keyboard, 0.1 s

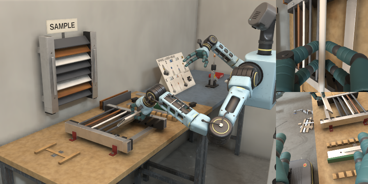R 345 372 1822, -53 48 -70, -74 13 66, 112, tips 19 -66 131, 19 66 131, -19 66 131, -19 -66 131. L 3 540 1412, -36 67 65, 60 70 -38, 4, tips 19 10 130, 19 -10 130, -19 -10 131, -19 10 131. Base. Camera 694, 0 29 96, 100 -1 0

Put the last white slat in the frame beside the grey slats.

L> a1 f3 s1 x4
